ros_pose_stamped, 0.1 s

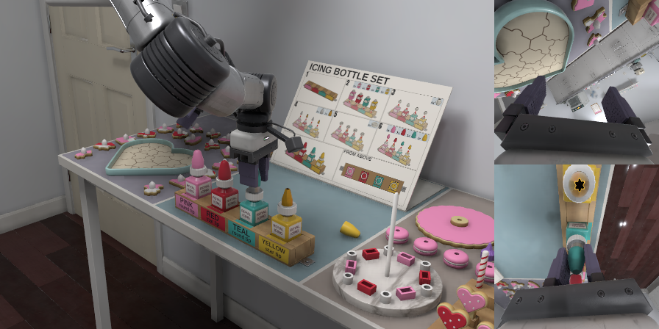R 316 -195 135, 0 0 -100, -49 -87 0, 26. L 114 181 140, -50 -59 -64, 18 -79 59, 94. Base. Camera 363 -1196 570, -6 92 -38, 100 6 0
right_pose: {position: {x: 0.3164, y: -0.1948, z: 0.1346}, orientation: {x: 0.967, y: -0.255, z: 0.001, w: 0.000}}
right_gripper: {position: 0.0260}
left_pose: {position: {x: 0.1141, y: 0.1808, z: 0.1399}, orientation: {x: 0.905, y: 0.003, z: -0.276, w: 0.325}}
left_gripper: {position: 0.0940}
base: {forward: 0.0000, left: 0.0000, turn_left: 0.000}

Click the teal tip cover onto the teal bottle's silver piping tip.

right_pose: {position: {x: 0.3162, y: -0.1964, z: 0.1346}, orientation: {x: 0.967, y: -0.255, z: 0.001, w: 0.000}}
right_gripper: {position: 0.0175}
left_pose: {position: {x: 0.1139, y: 0.1805, z: 0.1397}, orientation: {x: 0.905, y: 0.003, z: -0.276, w: 0.325}}
base: {forward: -0.0001, left: 0.0001, turn_left: 0.000}
